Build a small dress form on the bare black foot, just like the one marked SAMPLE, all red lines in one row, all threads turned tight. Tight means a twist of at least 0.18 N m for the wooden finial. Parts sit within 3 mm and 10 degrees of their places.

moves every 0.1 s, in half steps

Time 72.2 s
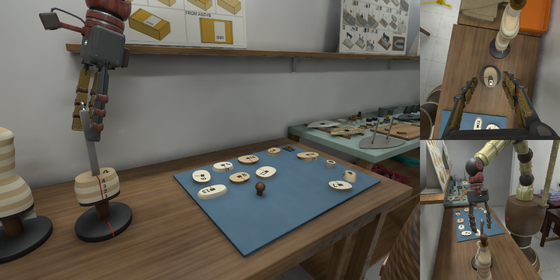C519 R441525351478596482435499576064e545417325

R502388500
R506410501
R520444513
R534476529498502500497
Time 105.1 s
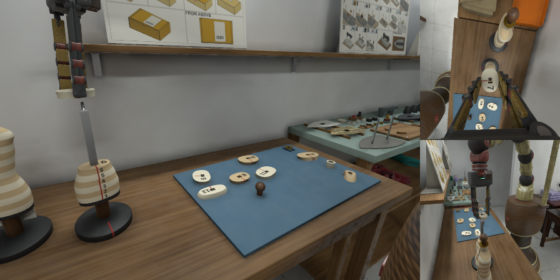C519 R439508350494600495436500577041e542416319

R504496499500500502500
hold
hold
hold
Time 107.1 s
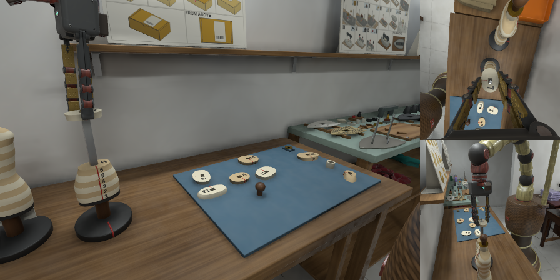C519 R441520350493600495436500577041e541418320

R502574500
R502580500
R502574500
R502558499
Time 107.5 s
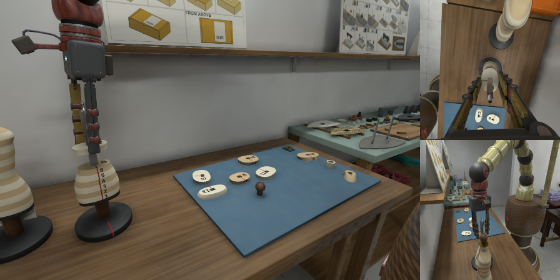C519 R441537350494600494436500577041e537423322

R502542499501500502513
R502524499
R502516499
hold
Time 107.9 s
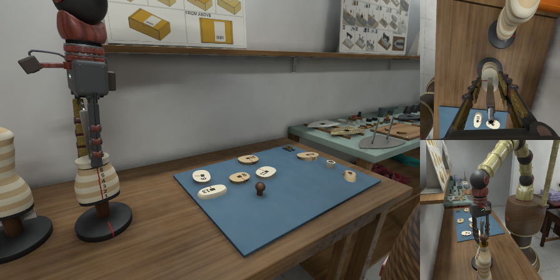C519 R441543350493600495436500577042e535426322

hold
R504496501
hold
hold
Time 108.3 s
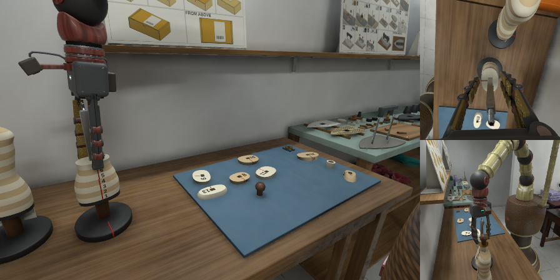C519 R441543350493600495436499577054e535426322

hold
R504474499
R504448499
R504410499
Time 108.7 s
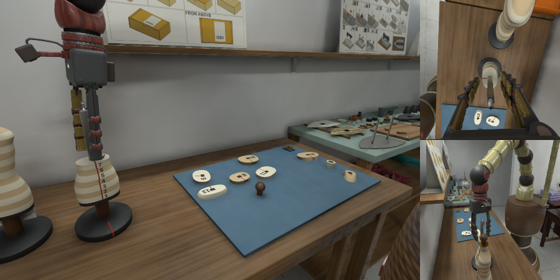C519 R441537350493600495436499577054e537424322

R506388499
R504380499
R506392499
R511420507
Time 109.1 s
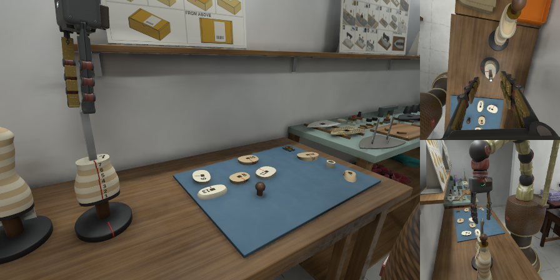C519 R441513350492600495436499577054e543416320

R523450516500502498506
R548490532
R572522545500502498500
R590548554501504496500
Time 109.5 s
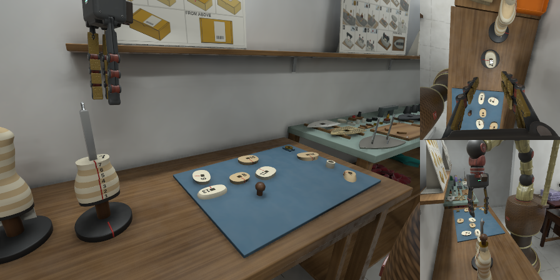C519 R453514358494600496437499578060e549411321

R596558553503504497500
R599566552503502497500
R599566552
R599568552503502497500
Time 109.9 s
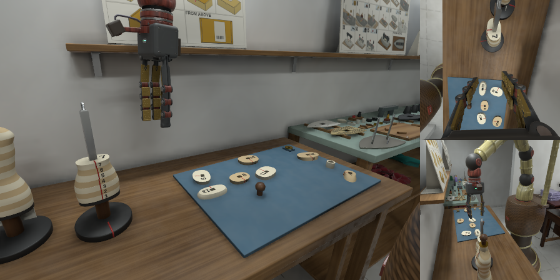C519 R474529369495600497439500579060e558409325

R599568552
R597570551503502497500
R597570551
R597570551503502497500
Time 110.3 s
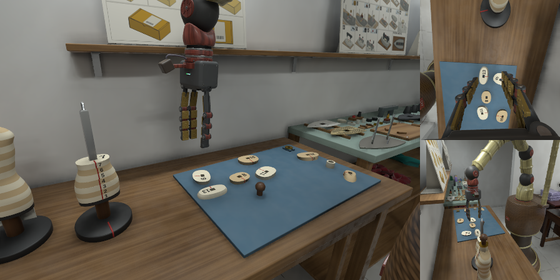C519 R494544380497600498440500580060e563410331

R597570551503504497500
R597570551
R593570550503502497500
R584564544
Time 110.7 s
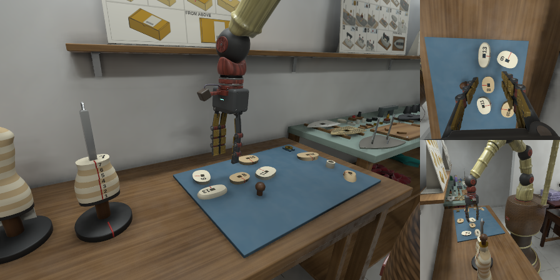C519 R514560391499600499441500581060e567414340

R570556535503502497500
R546542523
R525528514
R511514507
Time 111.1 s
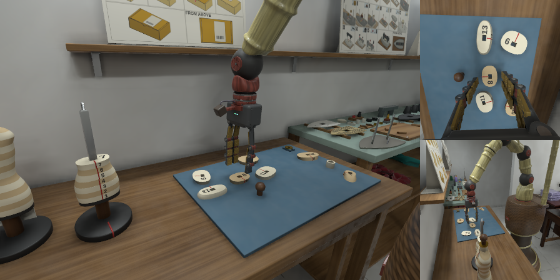C519 R523569395500600499442501581060e568418346

hold
hold
hold
hold
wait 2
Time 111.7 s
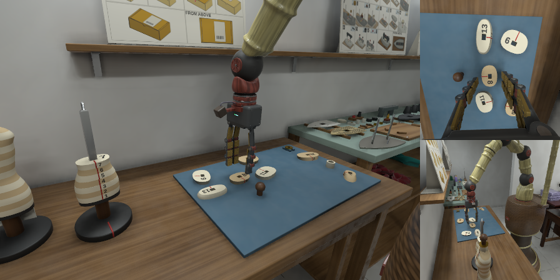C519 R523569396500600500442500581060e568418346

hold
hold
R502510499
R505526497
R505532497
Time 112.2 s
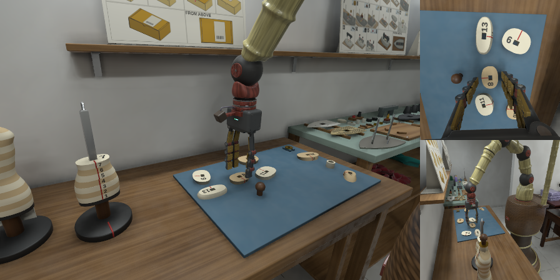C519 R523573395500600500442500581060e567420347

R504528499502500500481
R505522497
R503516497
R502506499
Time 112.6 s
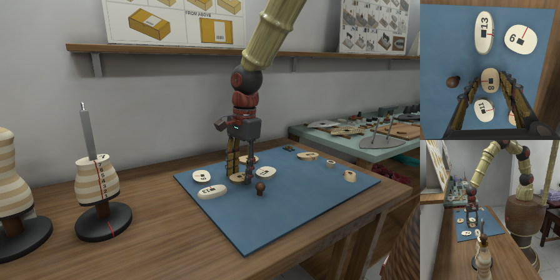C519 R524578395500600500442500581051e565423349

hold
hold
R500476498
R495452495
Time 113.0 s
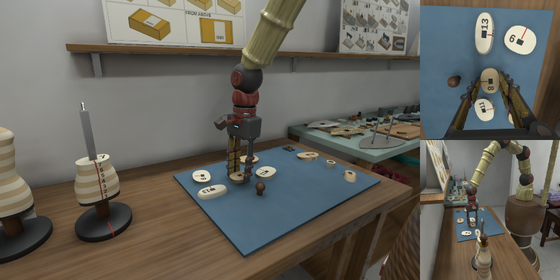C519 R523576395500600500442500581045e565422348

R471428483
R448416467500498500500
R428410458
R422412455498498500500
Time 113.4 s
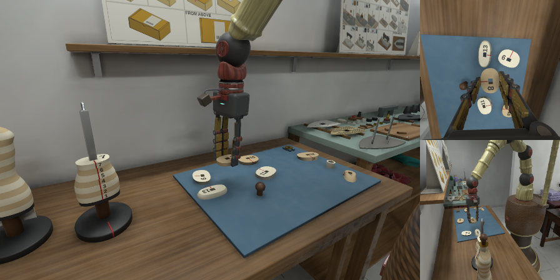C519 R513560389500600501441499581045e566414339

R418414454498496500500
R419416452
R419416452498498501500
R419414452498498501500
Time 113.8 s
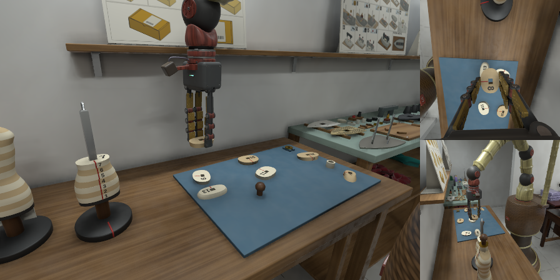C519 R493541378500600501440499580045e564409330

R417416452
R417418452498496500500
R417420452
R417418452
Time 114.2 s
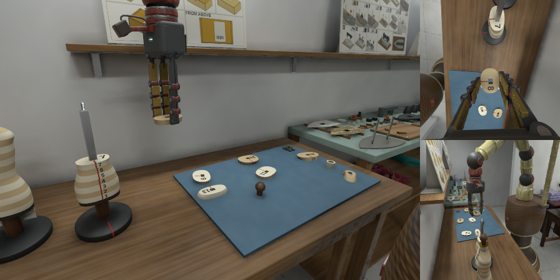C519 R476526370501600501438500578045e559408324

R415420449500498502500
R415422449500496502500
R411430449
R409440448498498501500
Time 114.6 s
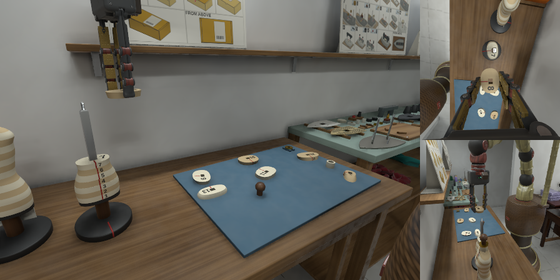C519 R454508358501600501437500577045e551410320

R415466449498498501500
R427492454500498502500
R450512468500498502500
R474516481
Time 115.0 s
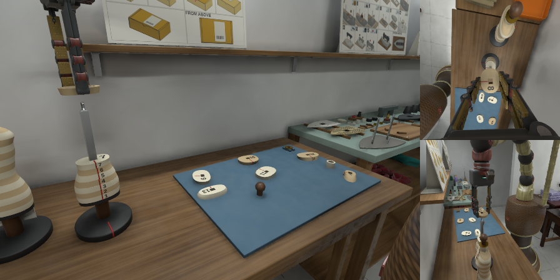C519 R440508349501600500435500576045e540417318

R492510492
hold
hold
hold
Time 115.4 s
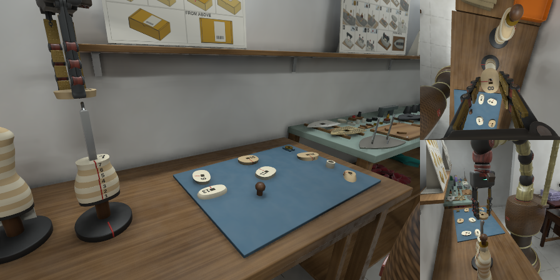C519 R439508349500600500435500576045e539418318

R507502504
R511506507
R511512507
R508514502
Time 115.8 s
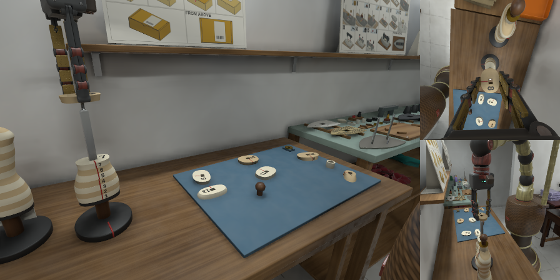C519 R440511350500600500435500576045e539418318

R504518499
R502518499
R502522499
R504526499
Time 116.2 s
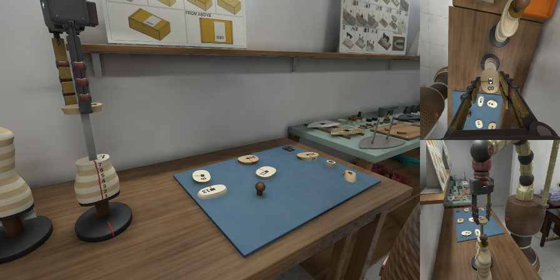C519 R440516350500600500435500576045e538419319

R504544499
R504560501
R502574500
R502574499
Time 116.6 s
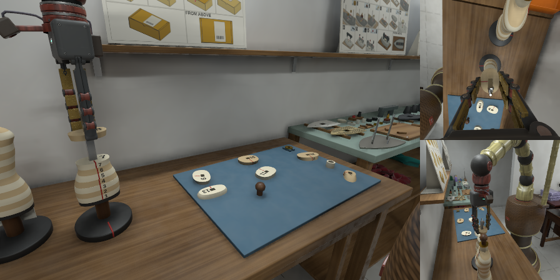C519 R440531350501600500435500576045e535423320

R504560499
R504542499501500502513
R504524501
R504516499500500500500
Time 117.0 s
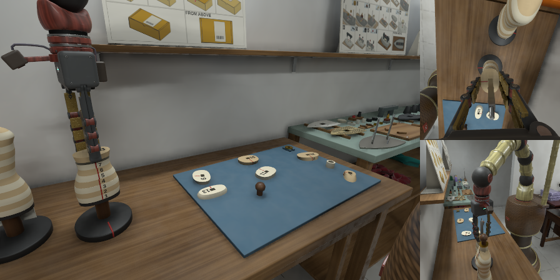C519 R440539350500600500435500576045e533427320

hold
hold
hold
hold
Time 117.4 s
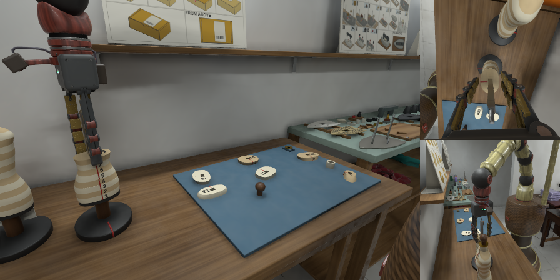C519 R440540350500600500435500576058e533427320

hold
hold
R502476499
R504450499
R504416499
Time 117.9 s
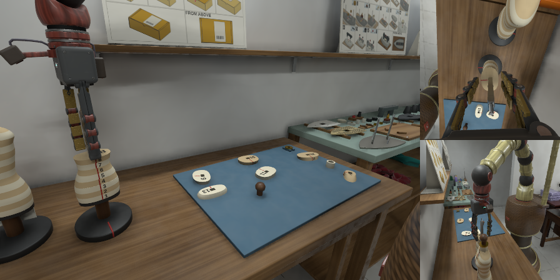C519 R440536350500600500435500576058e534425320

R506396499
R502390500
R504404501
R510432509500494500500
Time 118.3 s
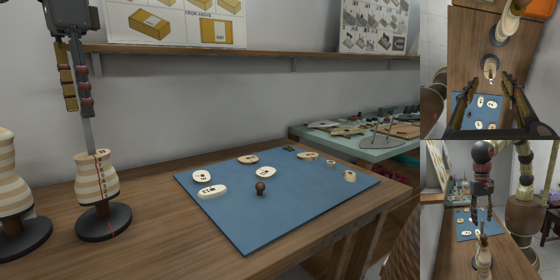C519 R441515350500600500435500576058e539419319

R522462520500488500510
R539502534500480498500
R555536548500472498500
R566562559500464500500
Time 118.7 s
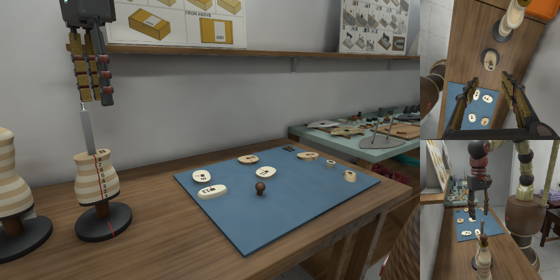C519 R448515357500600501425500566061e543415321

R571572564500460500500
R576574563500458500500
R574576562500460500500
R574578562502460500500
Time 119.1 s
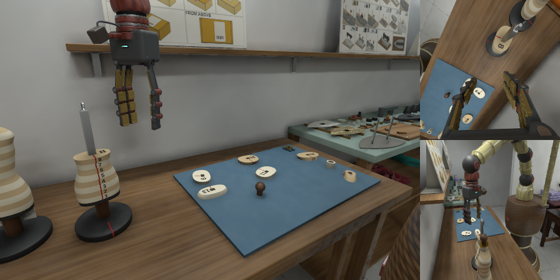C519 R463531370500600499409500540068e549416328

R572580562502460500500
R572578562502460500500
R572578562502460499500
R572578562502460499500
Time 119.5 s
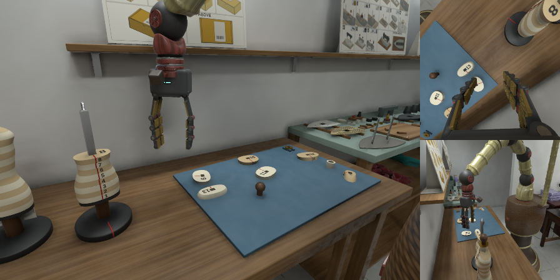C519 R478549384500600500401500511068e551419336

R568578559502462500500
R560568551502468500500
R551558538502474500500
R531542526502482500500
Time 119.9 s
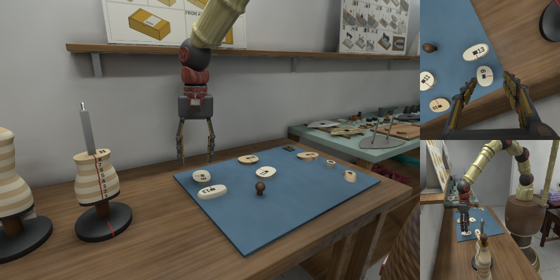C519 R491565395500600500401500486068e553425345

R519528515500490500500
R509512506
hold
hold
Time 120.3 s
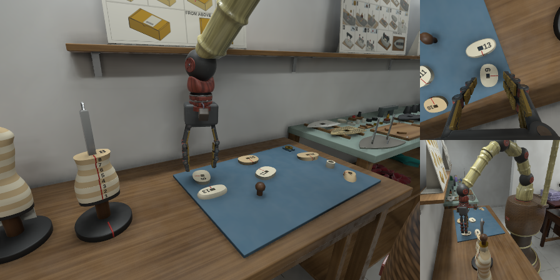C519 R493570397500600499402500482068e553427347

hold
R504512499
R506526499
R506532499
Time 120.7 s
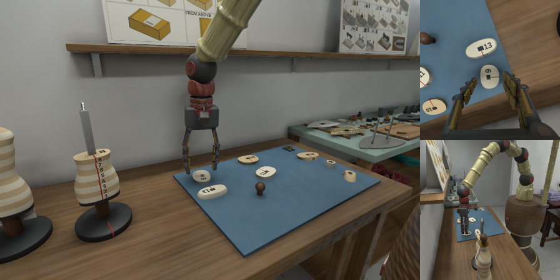C519 R494573396500600499402500482068e552429348

R504526501502500500480
R505522497
R503514497
R502506499
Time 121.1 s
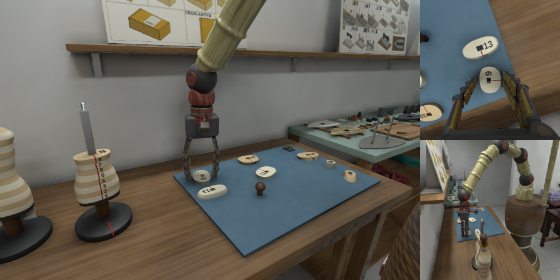C519 R494578396500600500402500482068e550432349

hold
hold
hold
hold
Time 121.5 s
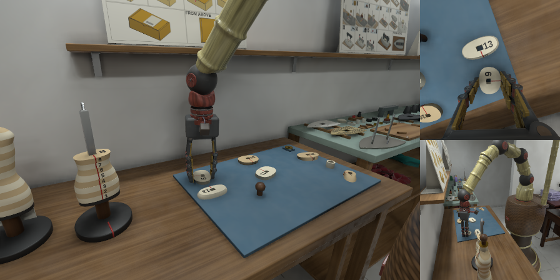C519 R494579396500600500402500482052e550432349

hold
hold
R502474499500498500500
R497450495500494500500
R482424481500476500500
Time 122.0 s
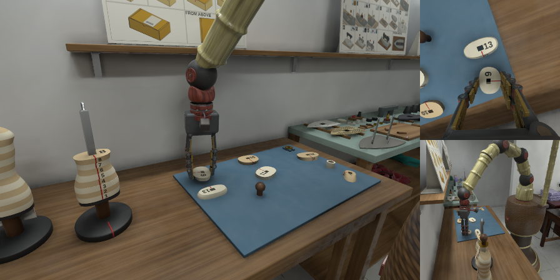C519 R494574396500600501402500480052e552429347

R467410466500456500500
R451400454500440500500
R446398448500434498500
R445400446499430498500
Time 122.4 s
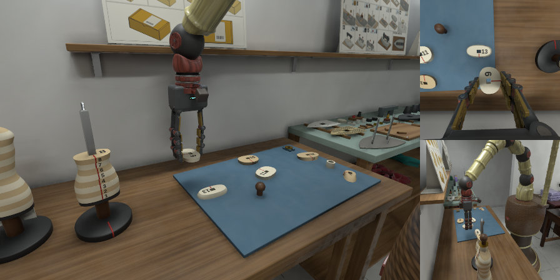C519 R484554387500600501418500443052e553420338

R442400448498428500500
R443402446498428500500
R443402446500428500500
R441402445500428500500
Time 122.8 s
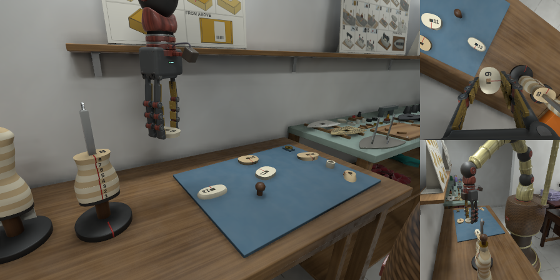C519 R471534376500600501458501409052e553414329

R441404443498428500500
R441406445498428500500
R443410446500428502500
R441422443500428502500
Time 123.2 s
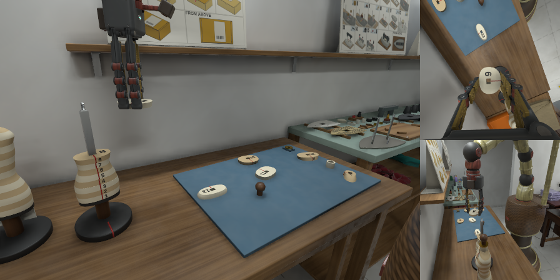C519 R458514365500600500511500401052e550411323

R441438443500430500500
R443466446500436500500
R448492451500444500500
R465510463500462502500
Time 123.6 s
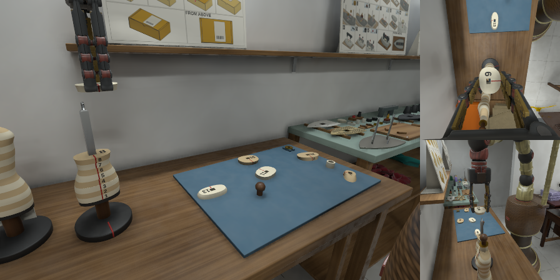C519 R445506353501600500556500417052e543415319

R480514479500478502500
R496508491500490502500
hold
hold
